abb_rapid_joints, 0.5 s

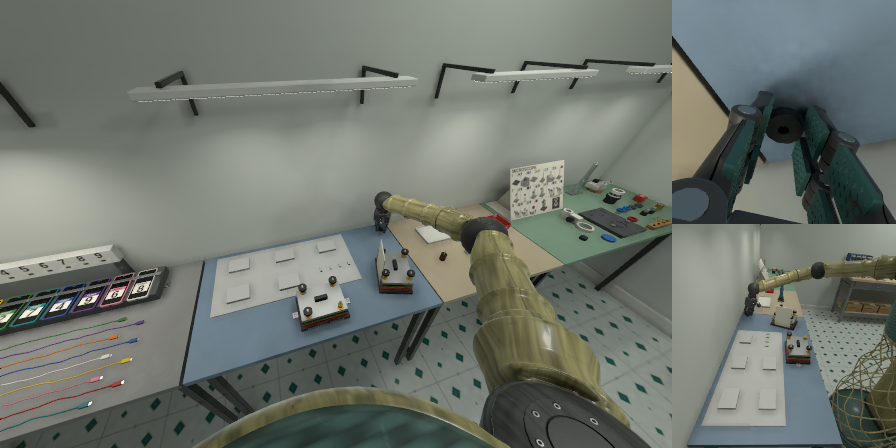R joints 72 46 90 57 70 62 -121, 946 -568 29, 23 -21 -95, 66 75 0, 28. Torso joints 722. Base. Camera 132 -28 831, 73 -25 -64, -32 -95 0
MoveAbsJ [71.9,46.1,89.9,56.5,70.4,62.0,-121.3], vmax, fine, tool0;
g_MoveTo 27.8;
Set_torso [721.7];
Set_base [0.0,0.0,0.0];

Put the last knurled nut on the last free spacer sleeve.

MoveAbsJ [75.4,53.5,89.8,72.9,69.2,65.9,-121.9], vmax, fine, tool0;
g_MoveTo 18.0;
Set_torso [720.5];
